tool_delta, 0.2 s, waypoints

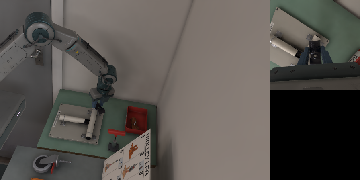R -9 954 958, -13 98 12, 83 4 55, 32. Base. Camera 1041, 12 65 75, 98 -19 0

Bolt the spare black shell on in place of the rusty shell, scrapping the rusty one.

R477443504516496408470 B500500500
